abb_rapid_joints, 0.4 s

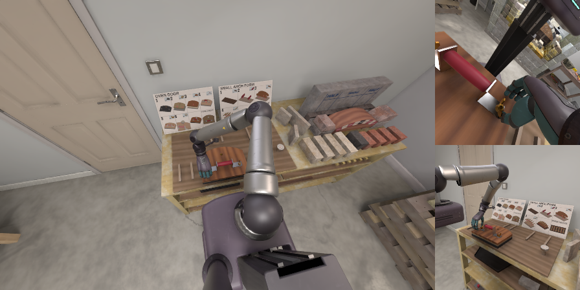R joints 18 81 53 93 132 -76 46, 382 125 859, 0 0 -100, -99 -14 0, 38, tips 11 22 124, 21 75 126, 4 76 126, -13 76 122, -28 78 109. Torso joints 808. Base. Camera 13 141 1681, 55 -11 -83, -20 -98 0
MoveAbsJ [17.7,81.0,52.8,92.5,132.2,-75.7,46.1], vmax, fine, tool0;
g_MoveTo 38.4;
Set_thumb [11.5,21.8,124.2];
Set_index [21.3,74.8,125.7];
Set_middle [3.6,75.7,125.6];
Set_ring [-12.5,75.7,121.8];
Set_little [-27.9,77.8,108.8];
Set_torso [807.9];
Set_base [0.0,0.0,0.0];

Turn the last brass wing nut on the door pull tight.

MoveAbsJ [23.8,79.3,51.5,99.3,132.3,-71.0,49.2], vmax, fine, tool0;
g_MoveTo 44.0;
Set_thumb [15.8,16.1,124.1];
Set_middle [3.7,76.1,125.6];
Set_ring [-12.6,76.4,122.0];
Set_little [-28.2,77.8,109.3];
Set_base [0.0,-0.2,0.0];
